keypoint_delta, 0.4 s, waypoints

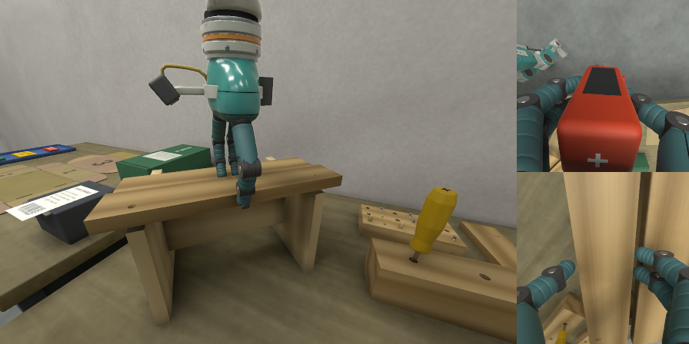R -32 109 234, -3 100 6, -36 -7 93, 63, tips 0 -39 145, 12 42 146, -12 41 147. L -527 -65 -33, -1 100 -2, -84 1 54, 35, tips 0 25 144, 12 -27 146, -12 -27 146. Base. Head 0 22. Camera 1069, 0 38 93, 100 0 0

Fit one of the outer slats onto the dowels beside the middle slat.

R494479498502501496499500504t500498501i500498500m500499500 L500499500513500492488500508t500457475i500539481m500540481
